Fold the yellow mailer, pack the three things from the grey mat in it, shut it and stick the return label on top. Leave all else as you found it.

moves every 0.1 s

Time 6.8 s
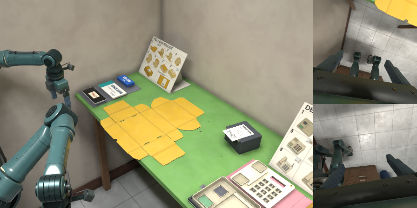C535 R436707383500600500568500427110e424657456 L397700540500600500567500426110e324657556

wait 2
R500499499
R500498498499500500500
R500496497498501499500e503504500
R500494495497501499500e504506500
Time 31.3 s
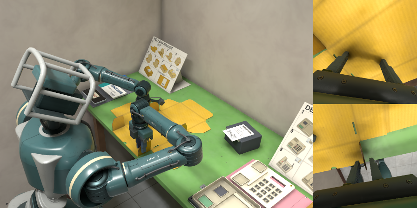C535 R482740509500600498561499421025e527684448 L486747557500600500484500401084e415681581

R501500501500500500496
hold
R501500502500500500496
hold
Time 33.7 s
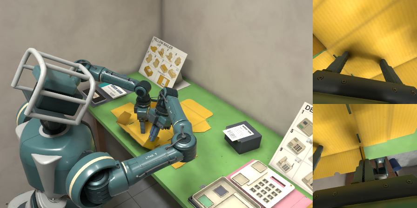C535 R492734517466590472562499421002e524689458 L486747557501600500485501401084e415681581

R519507515502501497518
R510505509506502493500
R501498502508501489521
R500481500508500490500
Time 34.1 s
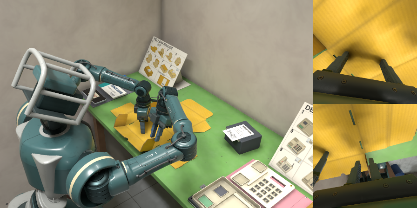C535 R496734520475594479561499421026e524687457 L486747557501600500485500401084e415681581

R507469506506500492500
R520471515505501494500
R531482524505500494500
R538494528504500494500
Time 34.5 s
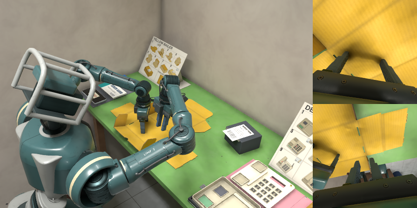C535 R503724525483597486561499421026e522681458 L486747557501600500485500401084e415681581

R540501530504500495500
R542506530504500495500
R542509529503500495500
R541511528503500495500
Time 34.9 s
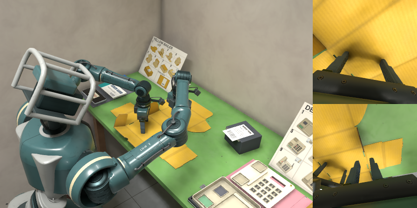C535 R522725539490599491561499421026e516681468 L486747557501600500485500401084e415681581

R538512527504500495500
R526519518
R511527508501500498500
R504532503
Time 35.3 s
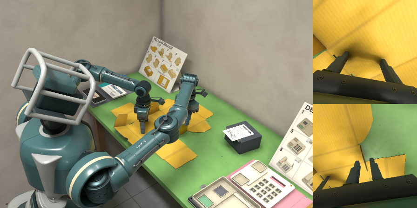C535 R530733544494600494561499420026e510684476 L486747557501600500485500401084e415681581

R502531502
R501521501
hold
hold
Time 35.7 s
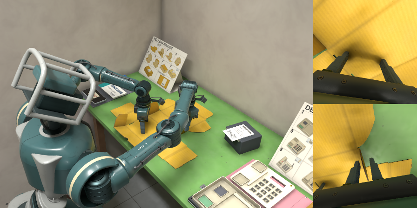C535 R530740544494600495561499420026e511688475 L486747557501600500485500401084e415681581

R501502501500500500496
hold
R501502501499500500496
hold
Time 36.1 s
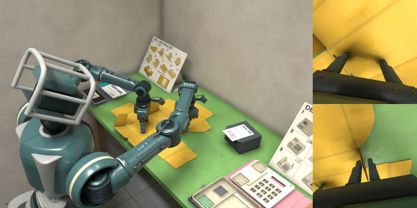C535 R530740544494600494561499420018e511689476 L486747557501600500485500401084e415681581

R500501501500500500496
hold
R501501501500500500496
hold
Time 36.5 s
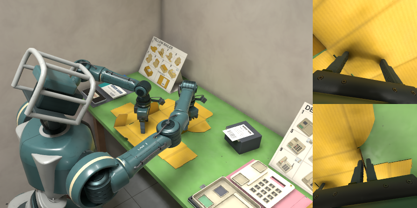C535 R530740544495600494561499421009e512688475 L486747557501600500485500401084e415681581

R501501501500500500497
hold
R503501499499500500497
R502499499503500495500
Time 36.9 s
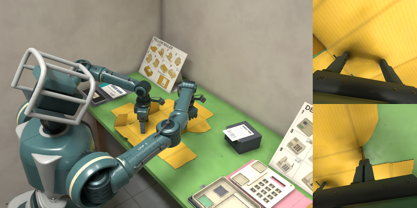C535 R529740545494600495561500421003e511688476 L486747557501600500485500401084e415681581

R501496498507501488500
R499494497510501485500e523484467
R498492496511501484500
R494491493511501484506
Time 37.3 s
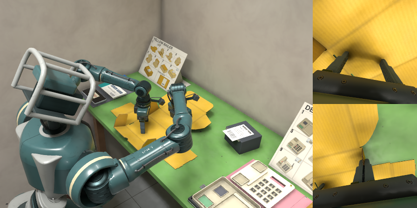C535 R527738544512599509561499421002e520684463 L486747557501600500485500401084e415681580

R489489489511501485500
R484490486507500490500
R480491486
R478495486
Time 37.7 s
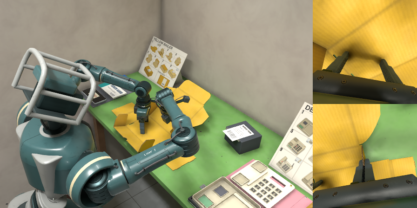C535 R521735538528594519560499420003e524679454 L486747556500600500481500402084e415681580

R476500486
R477506486
R477511487
R479516488
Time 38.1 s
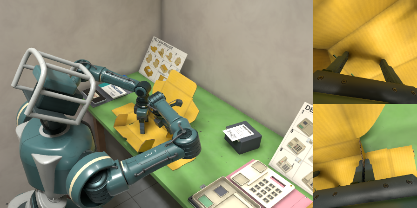C535 R514737532529594520560499420003e525678451 L486747556500600500481500402084e415681580

R481520489 L498516504
R486518493 L498510504
L498501504501498501496
R497505501 L496487504501503502500
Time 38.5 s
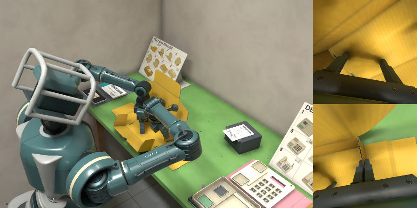C535 R510740530528594520560499420003e526680450 L486747557499600500482500402080e415681580

R500502502 L495472504499511502500
R501501501 L494462503498516501500e493483499
R501501501500500500500 L494462505497518501500e493483499
L492467509497518502500
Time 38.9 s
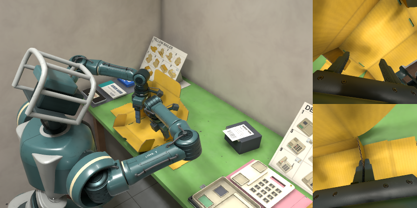C535 R510740531526595519561499420002e526680450 L483732559497600498459497409080e412676580

L491474514497518502500
L489484522498517502500
L488492528498517502500
L491497522498512501500
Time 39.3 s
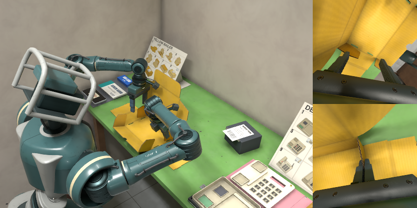C535 R510740531527594519561499420002e526680450 L479725567494600496440493420080e408675582

L496499509
hold
hold
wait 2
L501502500
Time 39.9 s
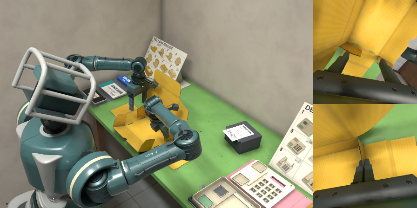C535 R510740531527594519561499420002e526680450 L478725569494600495437492423080e407675582

hold
hold
hold
R501501500500500500490 L502506500
R500502500 L503511499
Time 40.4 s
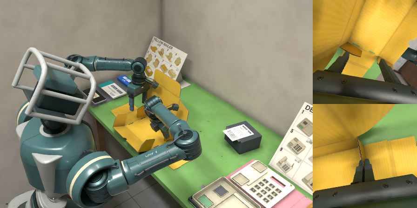C535 R510740531527594519561499421002e526680450 L479726569494600495437492423080e407676582

R500503500 L501514498
R499504499 L497512497
R498506498 L495513496
R497507498499500501514 L493515496499500502497
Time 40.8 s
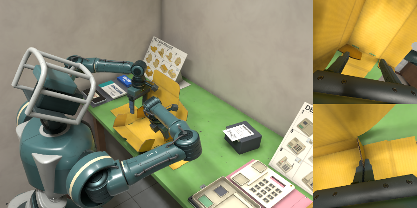C535 R510741530528594521561499421002e526680450 L479729568496600496437495422080e407677583

L494515496498500503497
Le501502500
hold
R500498500499500500508
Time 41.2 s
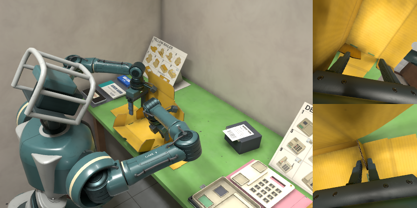C535 R509742530527594520561499421016e526680450 L477730567495600497437495422076e406677583

R498481499
R495464497500500500540
R485458493501500500540 L499511500497501502503
R474464490502500499540
